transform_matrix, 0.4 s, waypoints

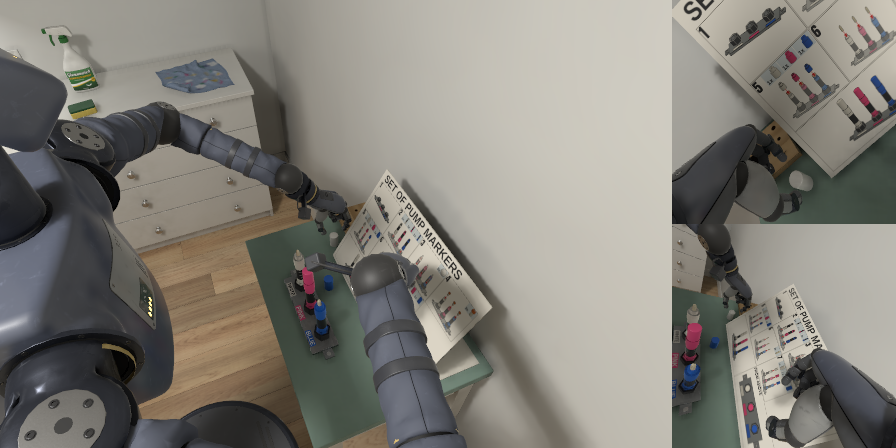R 485 -53 262, 0 0 -100, 71 71 0, 28, tips 15 17 124, 15 77 125, 7 43 74, -10 40 66, -21 39 59. L 543 304 65, 0 0 -100, -98 18 0, 27, tips 15 -18 125, 15 -76 126, 6 -44 74, -10 -40 66, -22 -39 59. Camera 243 -423 929, 26 63 -73, 91 -41 -3
right matrix: -0.707 0.708 0.004 0.485 0.708 0.707 0.001 -0.053 -0.002 0.003 -1.000 0.262; gripper: 0.028; thumb: 0.015 0.017 0.124; index: 0.015 0.077 0.125; middle: 0.007 0.043 0.074; ring: -0.010 0.040 0.066; little: -0.021 0.039 0.059
left matrix: -0.177 -0.984 0.005 0.543 -0.984 0.177 0.000 0.304 -0.001 -0.005 -1.000 0.065; gripper: 0.027; thumb: 0.015 -0.018 0.125; index: 0.015 -0.076 0.126; middle: 0.006 -0.044 0.074; ring: -0.010 -0.040 0.066; little: -0.022 -0.039 0.059

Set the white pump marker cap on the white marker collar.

right matrix: -0.707 0.708 0.003 0.485 0.708 0.707 0.000 -0.052 -0.002 0.002 -1.000 0.261; little: -0.021 0.039 0.058
left matrix: -0.177 -0.984 0.004 0.542 -0.984 0.177 0.000 0.304 -0.001 -0.004 -1.000 0.031; gripper: 0.015; thumb: 0.015 -0.027 0.125; index: 0.015 -0.066 0.126; middle: 0.006 -0.044 0.075; ring: -0.010 -0.040 0.067; little: -0.021 -0.039 0.059
